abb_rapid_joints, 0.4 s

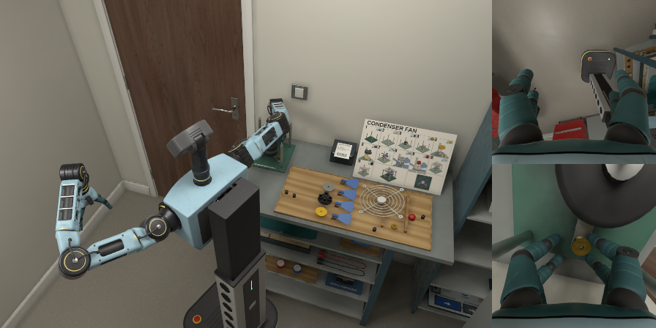R joints 50 95 -78 52 -69 78 99, 237 -717 41, -9 10 -99, 82 57 -2, 36, tips 18 -26 131, 19 26 131, -19 26 131, -19 -26 131. L joints 130 80 -96 121 -65 115 -44, 339 322 314, 0 0 -100, 0 -100 0, 112, tips 19 66 131, 19 -66 131, -19 -66 131, -19 66 131. Torso joints 731. Base. Camera -752 657 1457, 48 -54 -69, -77 -64 -4
T_ROB_R: MoveAbsJ [50.3,95.4,-78.5,52.5,-69.1,78.0,99.0], vmax, fine, tool0;
T_ROB_R: g_MoveTo 35.9;
T_ROB_R: Set_thumb [18.5,-25.9,131.0];
T_ROB_R: Set_index [18.6,26.2,131.2];
T_ROB_R: Set_middle [-18.6,26.0,131.2];
T_ROB_R: Set_ring [-18.6,-26.3,130.8];
T_ROB_L: MoveAbsJ [130.0,79.5,-95.8,120.7,-65.2,114.5,-43.7], vmax, fine, tool0;
T_ROB_L: g_MoveTo 111.7;
T_ROB_L: Set_thumb [18.6,66.1,131.1];
T_ROB_L: Set_index [18.6,-66.1,131.0];
T_ROB_L: Set_middle [-18.6,-66.1,131.0];
T_ROB_L: Set_ring [-18.6,66.1,131.0];
Set_torso [731.4];
Set_base [0.0,0.0,0.0];

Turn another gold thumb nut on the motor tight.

T_ROB_R: MoveAbsJ [57.8,96.9,-83.3,56.6,-71.9,70.5,102.1], vmax, fine, tool0;
T_ROB_R: g_MoveTo 34.8;
T_ROB_R: Set_thumb [18.6,-25.7,130.8];
T_ROB_R: Set_index [18.6,25.6,130.4];
T_ROB_R: Set_middle [-18.6,26.4,131.5];
T_ROB_R: Set_ring [-18.6,-25.9,131.2];
T_ROB_L: MoveAbsJ [131.3,79.5,-97.1,120.6,-65.0,114.4,-43.9], vmax, fine, tool0;
Set_base [-0.2,-0.1,0.0];
